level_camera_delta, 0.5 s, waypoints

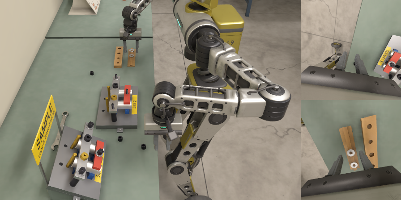R -100 872 1437, 0 100 0, -100 0 -2, 50. L 39 751 658, 0 100 0, -100 0 -2, 26. Base. Camera 924, 0 65 76, 100 0 0

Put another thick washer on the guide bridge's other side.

R500529502500500500500 L500500500 B500500500
